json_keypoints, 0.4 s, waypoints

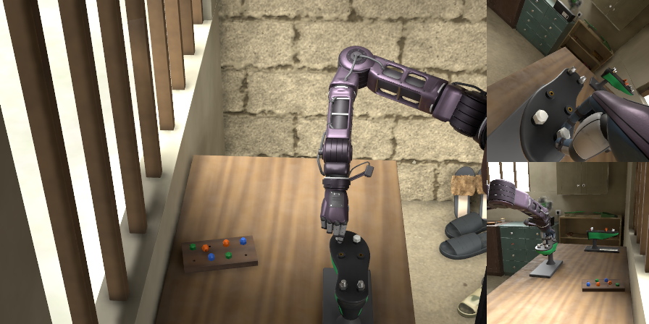R 448 -191 166, -1 0 -100, 64 77 0, 4, tips 12 28 104, 13 50 105, 5 38 53, -8 34 48, -18 34 44. Base. Camera 1427 904 1451, -44 -68 -59, -83 56 -3
{"arm": {"points": [449.1, -191.6, 286.1, 440.6, -200.2, 166.2, 455.8, -182.0, 166.1], "thumb": [11.9, 27.7, 103.7], "index": [13.1, 50.3, 105.0], "middle": [5.4, 37.7, 53.3], "ring": [-8.1, 33.8, 48.4], "little": [-18.0, 34.2, 43.7]}, "base": [0.0, 0.0, 0.000]}

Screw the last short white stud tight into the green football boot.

{"arm": {"points": [447.8, -191.5, 286.1, 437.6, -193.5, 166.1, 457.2, -189.3, 166.1], "thumb": [15.9, 47.3, 95.7], "index": [17.2, 29.9, 95.9], "middle": [5.4, 37.6, 53.3], "ring": [-8.1, 34.3, 47.7], "little": [-17.6, 33.9, 44.0]}}
